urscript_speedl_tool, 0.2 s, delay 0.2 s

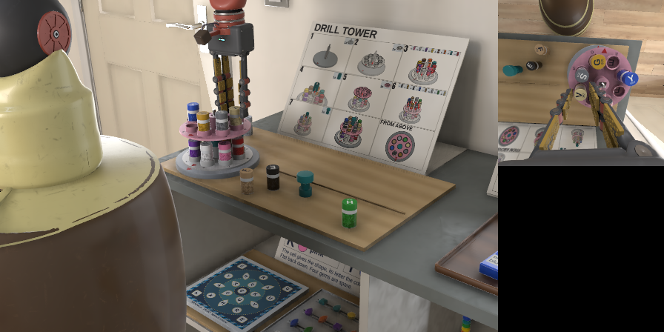R -51 405 1265, 0 100 -1, -78 1 63, 36. Base. Camera 550, -2 40 92, 100 5 0

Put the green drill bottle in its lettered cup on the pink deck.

speedl(in_tool([-0.001, -0.002, -0.056, 0.00, 0.00, 0.00]), a=5)
rq_move(185)
set_base([0.000, 0.000, 0.00])
